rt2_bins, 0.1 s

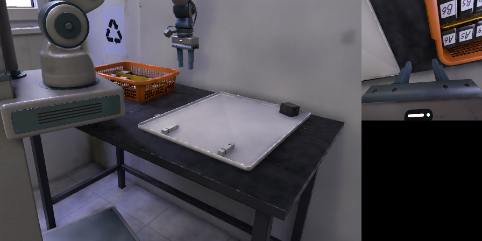R 569 127 128, 9 2 -100, -18 98 0, 47. Base. Camera -158 -853 379, 54 75 -38, 82 -58 3

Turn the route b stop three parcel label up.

0 137 107 126 128 126 124 145 128 128 128
